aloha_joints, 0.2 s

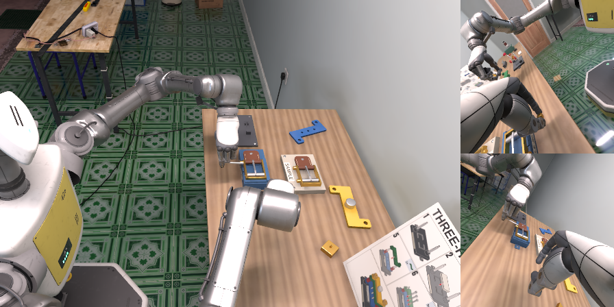R joints 88 46 -57 100 98 -58 1, 652 35 136, 5 16 -99, 29 94 17, 8, tips 17 33 123, 18 68 124, 7 47 80, -11 43 71. L joints 55 75 -25 117 119 -82 -30, 533 261 85, 2 -2 -100, -5 100 -2, 2, tips 16 -37 134, 18 -61 136, 7 -49 68, -11 -46 60. Torso joints 467. Base. Camera 473 -526 870, 8 72 -69, 100 -4 7
[0.968, 1.303, -0.431, 2.036, 2.077, -1.429, -0.525, 0.02, 0.016, -0.037, 0.134, 0.018, -0.061, 0.136, 0.007, -0.049, 0.068, -0.011, -0.046, 0.060, 1.536, 0.798, -0.995, 1.740, 1.714, -1.019, 0.022, 0.08, 0.017, 0.033, 0.123, 0.018, 0.068, 0.124, 0.007, 0.047, 0.080, -0.011, 0.043, 0.071, 0.467, 0.000, 0.000, 0.000]

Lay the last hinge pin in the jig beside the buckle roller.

[0.947, 1.280, -0.473, 2.084, 2.023, -1.363, -0.504, 0.01, 0.017, -0.046, 0.131, 0.019, -0.051, 0.132, 0.007, -0.049, 0.068, -0.011, -0.046, 0.060, 1.537, 0.798, -0.994, 1.741, 1.714, -1.019, 0.023, 0.08, 0.017, 0.034, 0.123, 0.018, 0.067, 0.123, 0.007, 0.047, 0.080, -0.011, 0.044, 0.070, 0.466, 0.000, 0.000, 0.000]
